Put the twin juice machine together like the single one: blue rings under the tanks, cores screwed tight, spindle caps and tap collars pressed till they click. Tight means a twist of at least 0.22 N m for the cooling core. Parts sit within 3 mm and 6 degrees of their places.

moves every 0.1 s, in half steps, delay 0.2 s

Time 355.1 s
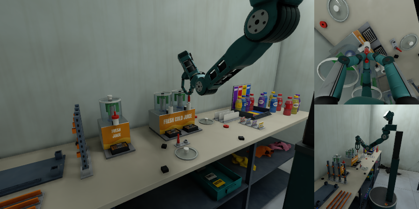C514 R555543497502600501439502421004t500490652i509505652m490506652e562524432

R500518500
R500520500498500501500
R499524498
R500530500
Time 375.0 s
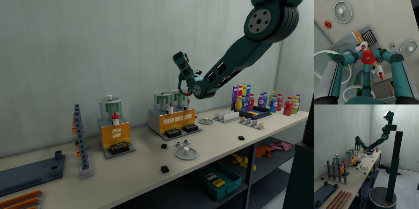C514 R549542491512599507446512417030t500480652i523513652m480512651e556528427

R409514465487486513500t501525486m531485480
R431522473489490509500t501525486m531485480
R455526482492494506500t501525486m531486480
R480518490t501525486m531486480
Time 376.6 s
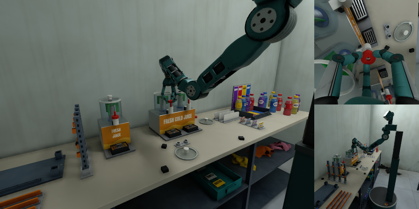C514 R521552481501600497458497409030t500480652i523513652m480512651e547527422

R500530500t501525486i466479476m531487481
R500526500t501525486i466479476m531487481
R500520500t501525486i466479476m531487481
Rt501525486i467479477m531487482
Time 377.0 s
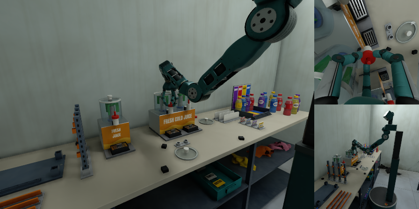C514 R521559481501600496458497409030t500480652i523513652m480512651e549530420

R500514500t501525486i467479477m530487482
Rt501525486i467480477m530487482
Rt501525486i467479477m530487482
R500510500t501525486i467479477m530488483
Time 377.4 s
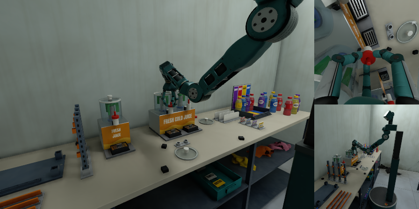C514 R521559481501600497458497409030t500480652i523513651m480511650e549530420

R500496500t501525486i467479477m530488483
R500482500t501525486i467479477m530488483
R500482500t501525486i467479477m530487482
R499490498t501525486i467479477m531487482
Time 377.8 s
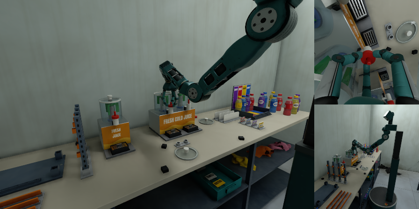C514 R522558481501600496458497409030t500480652i523513652m480512651e549530420

Rt501525486i467479477m530487482
Rt501525486i467479477m530487482
Rt501525486i467479477m530488482
Rt501525486i467479477m530488482
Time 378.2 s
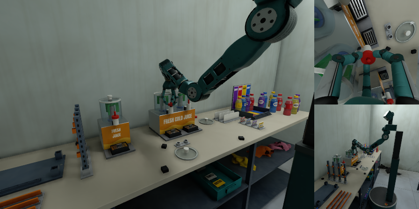C514 R521556481501600497458497409030t500480652i523513652m480512651e548529420

R500494500t501525486i467479477m530488482
R502486499t501525486i467479477m530488482
R502480499t501525486i467479477m530488482
R500478500502500499500t501525487i467479477m530488483
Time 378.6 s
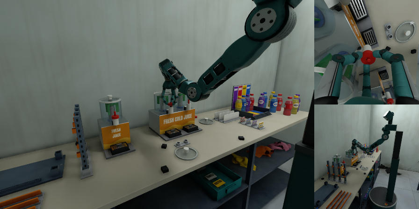C514 R521556481501600496458497409030t500480652i523513652m480512651e548529420

R501478502t501525487i467479477m530488483
R500480500t501525487i467479477m530488483
R500492500t501525486i467479477m530488483
R500508500t501525486i467479477m530488483
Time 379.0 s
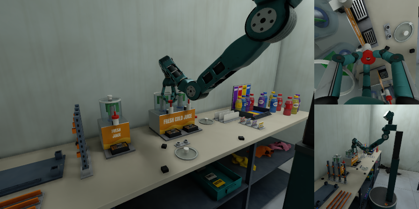C514 R522551481502600497458498409030t500480652i523513652m480512651e547528421

R500522500t501525486i467479477m530488483
R500528500t501525486i467479477m530488483
R500532500503500500500t501525486i467479477m530488483
R500532500t501525486i467479477m530488483
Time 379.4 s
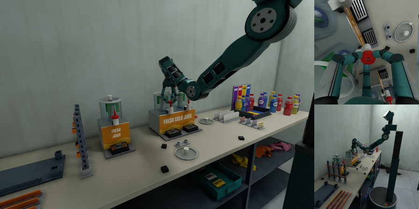C514 R522553481502600497458498409030t500480652i523513652m480512651e547528421

R502528499t501525486i467479477m530488483
R500522500t501524486i467479477m530488483
R500516500t501525486i467479477m530489483
R500516500t501525486i467479477m530489484
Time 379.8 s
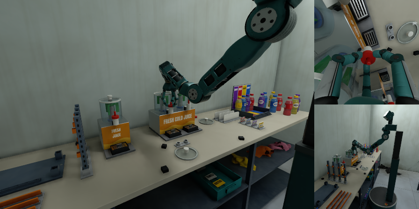C514 R522559481501600499458499409030t500480652i523513651m480512651e549531419

Rt501525486i467479477m529489484
Rt501525486i467479477m529489484
Rt501525486i467479477m529489484
R500504500t501525486i467479477m529489485
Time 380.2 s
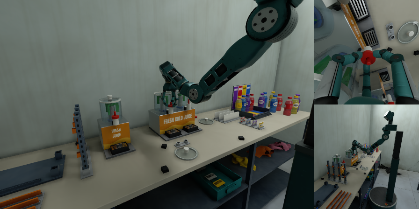C514 R522559481501600499458499409030t500480652i523513651m480511650e549531419

R500486500t501525486i467479477m529489485
R500482500t501525486i467479477m529489484
R500486500t501524486i467479476m530489483
Rt501524486i467479476m530489483
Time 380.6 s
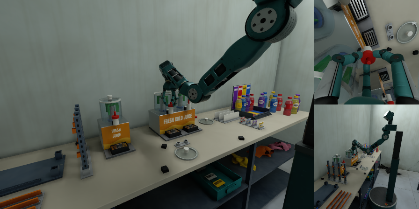C514 R522557481501600498458499409030t500480652i522513651m480512651e549530419

Rt501524486i467479476m530489483
Rt501524487i467479477m530489484
Rt501524487i467479477m530489484
R498498501t501524487i467479477m530489484
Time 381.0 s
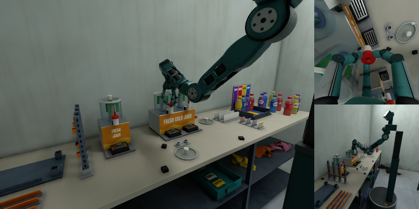C514 R522556481502600498458499409030t500480652i523513651m480512651e548530419

R500490500t501524487i467479477m530489484
R500482500498500501500t501524487i467479477m530489484
R500480500t501524487i467479477m530489484
R500480500t501524487i467479477m530489484
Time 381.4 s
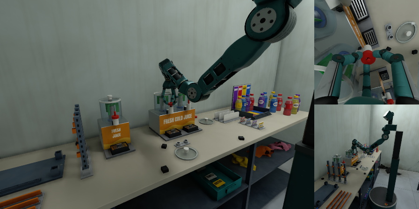C514 R522555481501600498458499409030t500480652i523513651m480512651e548529420

R500480500498500501500t501524487i467479477m530489484
R500482500t501524487i467479477m530489484
R500498500t501524487i467479477m530489484
R500514500t501524487i467479477m530490484
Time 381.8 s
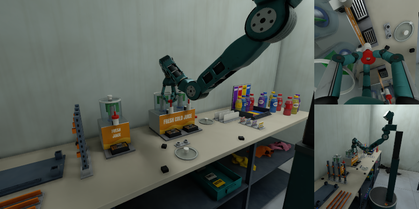C514 R521550481500600497458498409030t500480652i523513651m480512651e547527421

R500526500t501524487i467479477m530490484
R500530500t501524487i467479477m530490484
R500530500t501524487i467479477m530490484
R500528500t501524487i467479477m530490484
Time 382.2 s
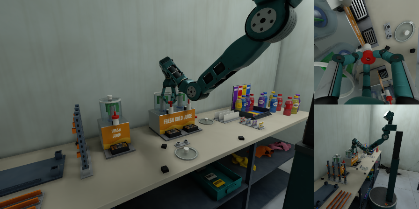C514 R521554481501600497458497409030t500480652i523513651m479512651e548528421

R500526500t501524487i467479477m530490484
R499518498t501524487i467479477m530490484
R500512497t501524487i467479477m530490484
Rt501524487i467479477m530490484
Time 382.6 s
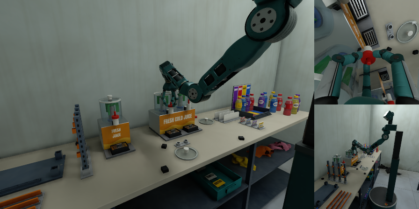C514 R521559481500600497458498409030t500480652i522513651m479512651e549530419

Rt501524487i467479477m530490483
Rt501524487i467479477m530490484
R500502500t502526485i465478474m532489481
Rt501527484i463477471m534488479
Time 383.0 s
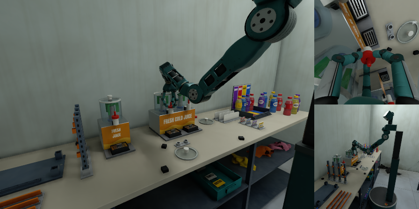C514 R521560481500600497458497409030t500480652i522513651m479512651e549531419

Rt502527484i464477472m534487479
Rt502527484i464477472m534487479
Rt502527484i464477472m534488479
R500506500t502527484i464477472m534488479
R500510500t502527484i464477472m534488479
R500514500t502527484i464477472m534488479
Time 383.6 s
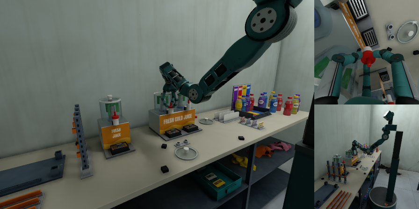C514 R521560481500600497458498409029t500480652i522513651m480512651e549531419

R500520500t502527484i464477472m534488480
R500524500t502527484i464477472m534488480
R500526500t500529482i464479475m535480475
R500528500
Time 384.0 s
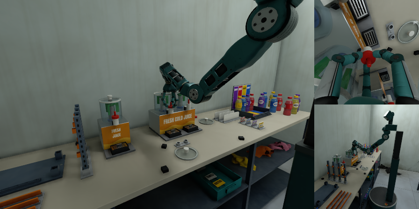C514 R521561481500600498458498409029t500481651i522513651m480512651e550531419

hold
hold
hold
R500530500t500530481i462478473m536479473
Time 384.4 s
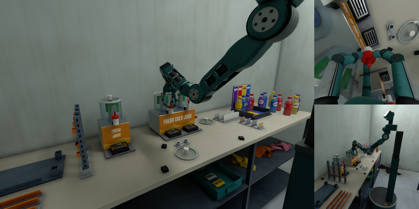C514 R521561481500600498458498409029t500481651i523513651m480512651e550531419

R500532500t500531480i460477471m537478471
R500536500
R500536500t500532480
R500538500
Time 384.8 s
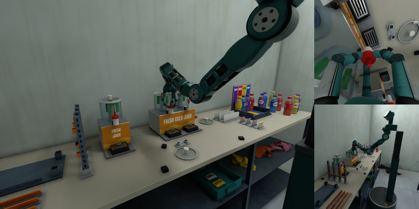C514 R521561481500600498458498409029t500481651i523513651m480512650e550531419

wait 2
R500526500
R500514500
R500502500
R500494500
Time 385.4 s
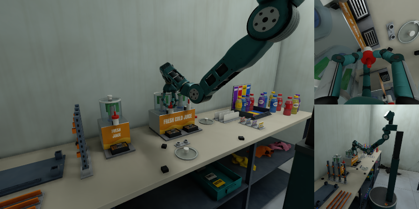C514 R521561481500600498458498409029t500481651i523513651m480511650e549531419

R502492499i459477470
hold
Rt500531480i459476469
hold
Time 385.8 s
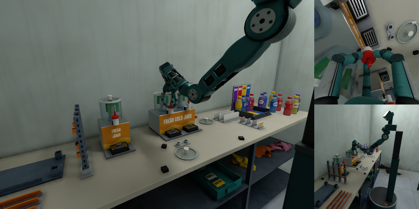C514 R521561481501600497459497409029t500481651i523513652m480511651e549531419

R502498499
hold
hold
hold
R502500499
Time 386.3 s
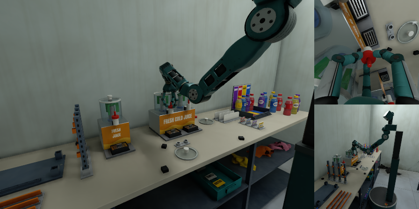C514 R521561481501600497459497409029t500481651i523513651m480511651e549531419

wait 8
Rt500518491i474485486m523487487
Rt500502499i497498499m503499499
Rt500499500i501500500m499500500
R500500500t500499500i501501500
Rt500499500i501501500m499500500
Rt500499500i502501500m499501500
Rt500490500i506504500m494504500
Rt500488500i507504500m492505500
Rt500491500i504502500m494503501
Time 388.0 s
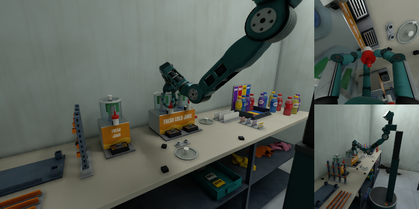C514 R521560481501600497458497409035t500478652i526515652m477513651e549531419

Ri500500501m498501501
Ri498499501
Ri498499500
hold
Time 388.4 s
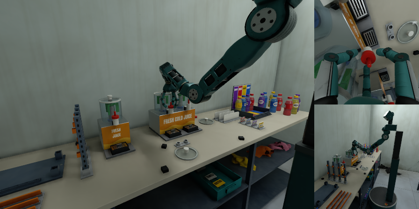C514 R522561481500600497458497409052t500467652i531518652m471517652e549531419

hold
R500466500
R498432497500498500500t500502500i498499500m502499500
R490420480506492501500t500503500i496497499m505497499
R478434459510486503500t500514496i482490493m518490493
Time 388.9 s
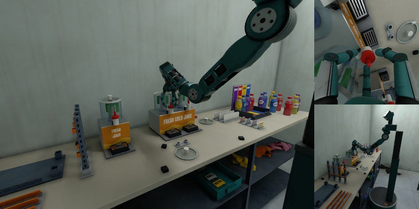C514 R522558481500600497458498409050t500467652i529517652m471517652e549530419

R468470436508478504500t500500501i499499500m501499500
R465508423507472505500t500510497i488493496m512493496
R479544425502470503500t500495502i508504503m492505503
R499568434497472502500
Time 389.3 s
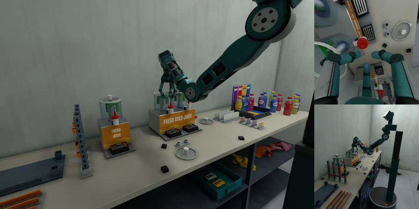C514 R517545473498600503468502405028t500475650i518511649m482510649e545530417

R520576441496478501500m491505503
R532576444497482500500t500497501
R536572439499484498500
R535570434498484497500
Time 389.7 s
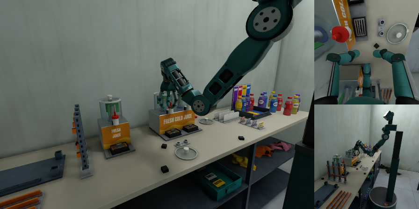C514 R516557458496600502488502401041t500471652i525514652m475514652e552542403

R534568433498486497500
R535566434499486498500
R535566434499486498500
R535566434499486498500
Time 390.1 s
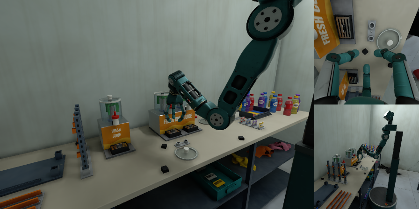C514 R524573444498600501500501400043t500470653i526515652m474515652e566552388

R535568434499486498500
R533570438500486497500
R524564453500490497500
R515552470499494498500
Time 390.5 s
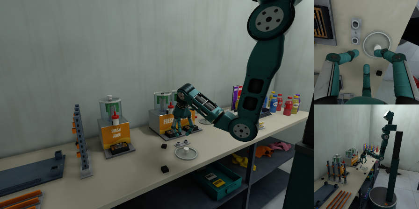C514 R532588429499600500511500401043t500470653i526515652m474515652e581556374

R507530487
R500510497
hold
hold
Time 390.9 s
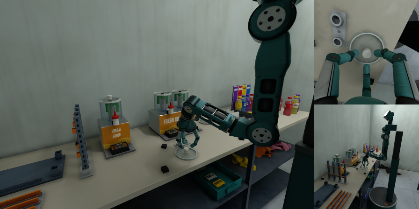C514 R535599422500600500516500401043t500470653i526515652m474515652e590556367

R500512500
R501524502
R501530502
R500528500
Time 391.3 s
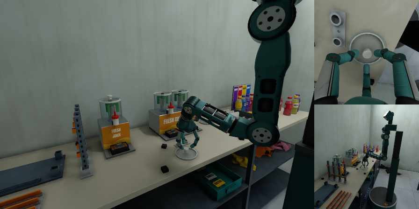C514 R535600422500600500516500401043t500470653i526515652m474515652e590556367

R500516500
hold
hold
Rt500503500i499499501m502499500
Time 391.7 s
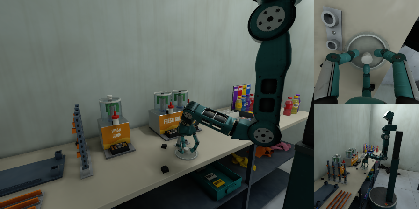C514 R535605422501600500516500401043t500470653i526515652m474515652e591556366

R500500500t500505500i497498501m504498500
Rt500505500
Rt500505500i495497500m504498500
Rt500505500i495497500m504498500
Rt500505500i495497500m504498500
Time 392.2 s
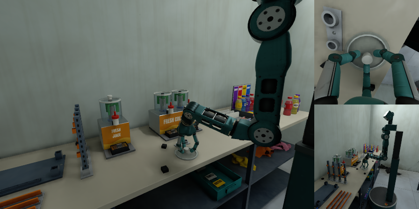C514 R535605422500600500516500401037t500474653i524514653m477513652e591556366

Rt500505500i495497500m504498500
Rt500505500i495497500m504498500
Rt500501500i499499499m504498500
Rt500503498i495497497m504498498
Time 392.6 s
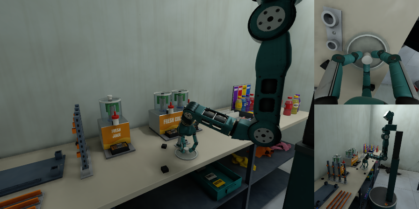C514 R535605422500600500516500401026t500480653i519511653m481511652e591556366

Rt500508496i489494494m509495495
Rt500509496i488493494m509495495
Ri489494495
hold
hold
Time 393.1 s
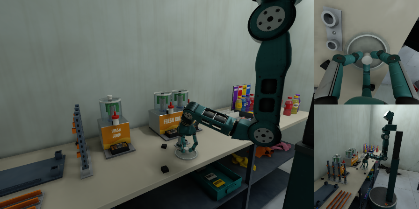C514 R535606422500600500516500401023t500481652i518510652m482510652e591556366

R496466501m509495496
R488430501498498501500
R475412507496498501500
R461410515t500509496i488493494m511494495
R449414532496500498500t500510495i486492493m512493493
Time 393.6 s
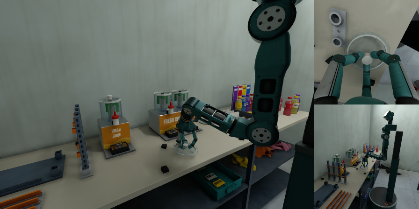C514 R534598422500600500517500401023t500481652i518510652m482510652e589557367

R442424549t500511495m513493493
R439430558
R441436564
R444436567502502499500
